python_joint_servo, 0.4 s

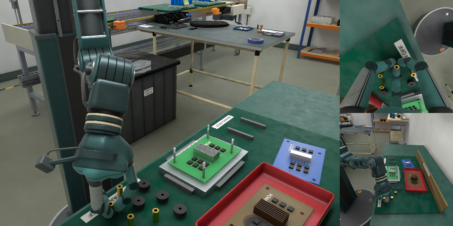R joints 13 7 104 -19 -76 -151, 455 -122 34, 0 1 -100, -72 69 0, 7, tips 0 -11 152, 10 6 152, -11 6 152. Torso joints 705. Base. Camera 842 -242 428, -75 49 -46, 54 84 0
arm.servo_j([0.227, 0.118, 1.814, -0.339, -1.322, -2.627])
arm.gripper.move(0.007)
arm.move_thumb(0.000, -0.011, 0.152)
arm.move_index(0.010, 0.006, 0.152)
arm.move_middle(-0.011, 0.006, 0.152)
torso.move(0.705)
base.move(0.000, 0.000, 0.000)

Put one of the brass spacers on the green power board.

arm.servo_j([0.227, 0.136, 1.883, -0.333, -1.404, -2.657])
arm.gripper.move(0.000)
arm.move_thumb(0.000, -0.002, 0.148)
arm.move_index(0.000, 0.000, 0.146)
arm.move_middle(0.000, 0.000, 0.146)
